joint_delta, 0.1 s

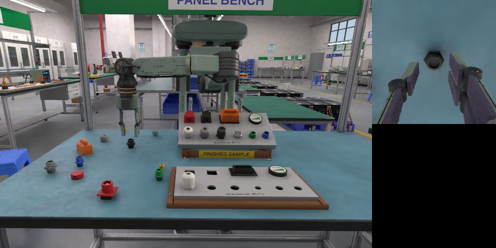R joints -9 103 88 109 76 88 79, 546 -343 71, 0 0 -100, -1 100 0, 41. Torso joints 598. Base. Camera 1428 -127 336, -97 1 -26, 0 100 1

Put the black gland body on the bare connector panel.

R499497503501503497501500 B500500500
